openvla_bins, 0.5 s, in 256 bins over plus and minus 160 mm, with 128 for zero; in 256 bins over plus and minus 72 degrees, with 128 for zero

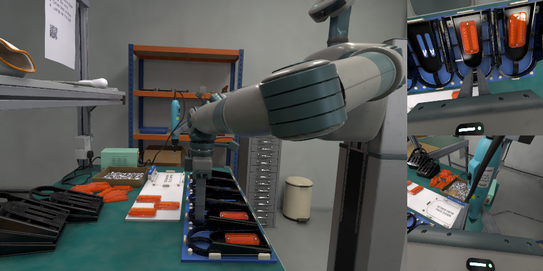R -134 -14 1198, -77 59 -23, -37 -13 92, 36. L -12 216 702, -4 99 13, 4 13 -99, 13. Base. Camera 328, 4 -99 -13

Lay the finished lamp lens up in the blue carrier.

128 128 128 128 128 128 51 128 124 127 128 128 128 61 128 128 128
